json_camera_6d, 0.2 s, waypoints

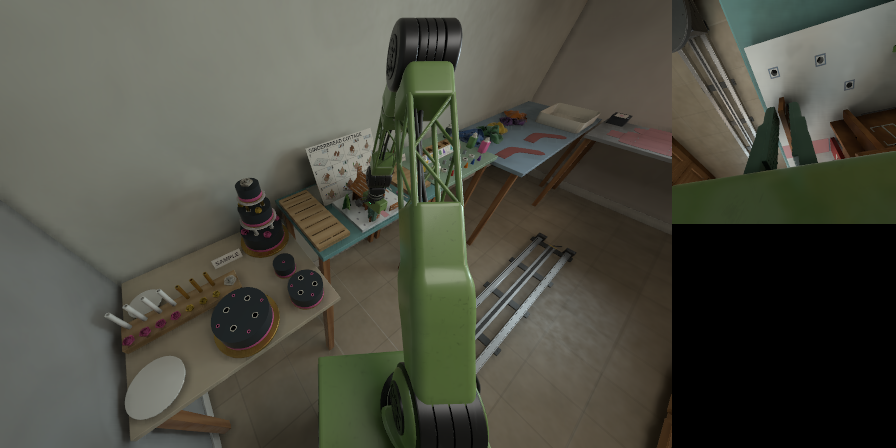R 171 -21 1075, 0 70 71, -59 -58 57, 15. Base. Camera 1632, 0 -70 -71
{"arm": {"position": [0.171, -0.021, 1.075], "rotation": [-0.811, 0.418, -0.410, -0.585, -0.578, 0.568], "gripper": 0.015}, "base": [0.000, 0.000, 0.000]}

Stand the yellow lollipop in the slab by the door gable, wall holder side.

{"arm": {"position": [0.171, -0.022, 1.074], "rotation": [-0.811, 0.419, -0.409, -0.586, -0.579, 0.568], "gripper": 0.015}, "base": [0.000, 0.000, 0.000]}
